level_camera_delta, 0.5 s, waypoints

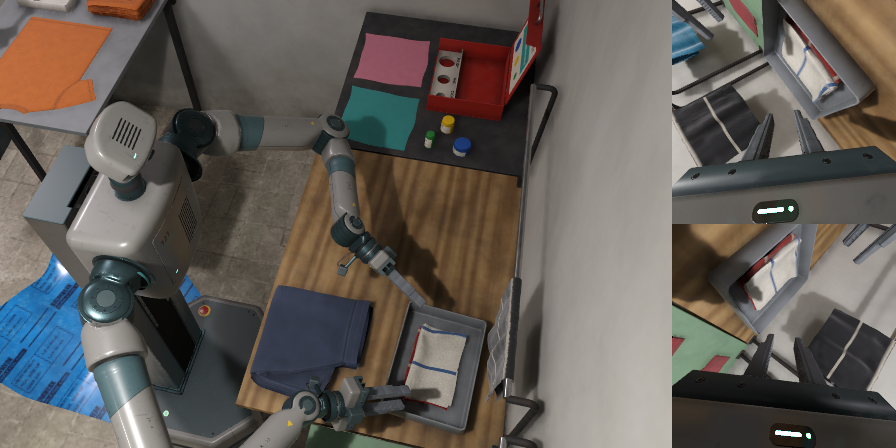R 121 1456 451, 88 41 22, 29 -85 44, 38. L 180 1457 704, 70 42 -58, -7 85 52, 38. Base. Camera 2436, -2 84 54, 100 2 0

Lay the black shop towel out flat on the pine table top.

R515473478480484470507 L520471510504516464507 B500500500
